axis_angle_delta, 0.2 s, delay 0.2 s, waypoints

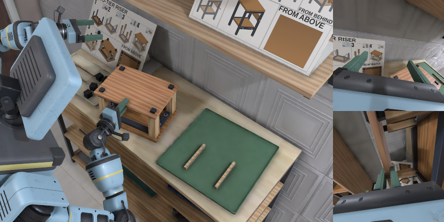R 531 65 158, 87 50 1, 1 1 -100, 12. L 551 344 332, 97 -13 -20, -12 -99 5, 110. Base. Camera 157 -818 1158, 36 56 -74, 85 -53 1

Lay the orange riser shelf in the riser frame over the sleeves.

right position: 0.0 0.0 -1.4; rotation: 0.09 -0.66 0.75 0.9; gripper: 0.1
left position: 3.2 0.6 -3.3; rotation: -0.02 -0.81 -0.59 18.7; gripper: 7.0
base: 0.0 0.0 0.0
